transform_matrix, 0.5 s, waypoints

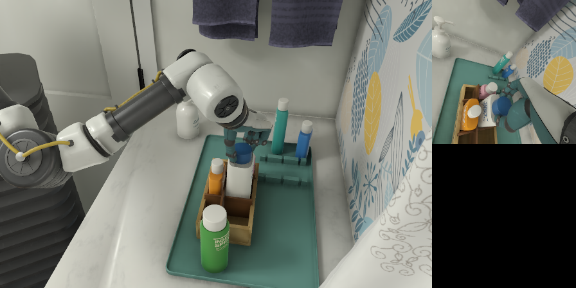R 503 -474 176, 0 1 -100, 92 39 0, 37, tips 15 20 124, 24 72 125, 7 73 125, -10 42 56, -22 42 51. Base. Camera 188 -989 674, 35 70 -62, 90 -44 1
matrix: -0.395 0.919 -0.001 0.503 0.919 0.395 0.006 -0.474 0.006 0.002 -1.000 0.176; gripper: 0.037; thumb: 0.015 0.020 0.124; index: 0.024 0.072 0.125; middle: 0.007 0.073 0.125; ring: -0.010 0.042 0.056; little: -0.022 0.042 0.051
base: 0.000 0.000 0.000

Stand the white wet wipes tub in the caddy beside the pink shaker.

matrix: -0.395 0.919 0.000 0.504 0.919 0.395 0.005 -0.475 0.004 0.002 -1.000 0.142; gripper: 0.023; thumb: 0.015 0.031 0.122; index: 0.023 0.066 0.124; middle: 0.006 0.068 0.123; ring: -0.011 0.042 0.056
